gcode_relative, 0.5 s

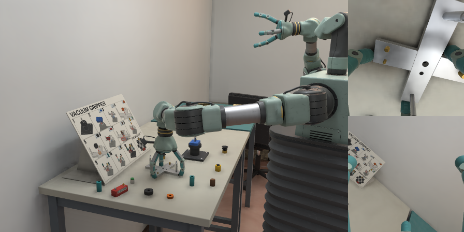R 424 -217 561, 82 57 -7, 58 -81 12, 142, tips 0 -82 147, 71 41 147, -71 41 147. L 541 306 14, 0 0 -100, 81 -58 0, 110, tips 0 67 147, 50 -29 146, -56 -33 146. Base. Camera -241 1242 538, 60 -76 -24, -78 -62 1

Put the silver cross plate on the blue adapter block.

T2 G91 G1 X0.5 Y-0.2 Z12.5 A0.3 B0.0 C2.6 S89.6
T2 M100 (thumb) 0.0 -15.0 0.9
T2 M100 (index) -12.8 8.1 -1.5
T2 M100 (middle) 18.1 10.6 0.3
